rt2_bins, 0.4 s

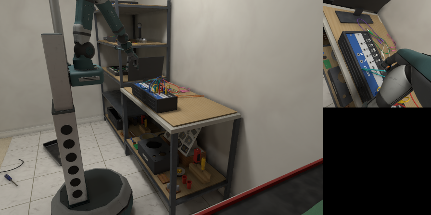R 393 156 1058, -10 -11 -99, 87 46 -14, 70, tips 15 -11 123, 15 105 124, 7 44 74. Base. Camera -73 -1338 1339, 40 85 -35, 91 -42 0

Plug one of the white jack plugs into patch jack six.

0 146 146 119 134 127 124 99 128 139 129 128 121 129 128 128 128 128 128 128
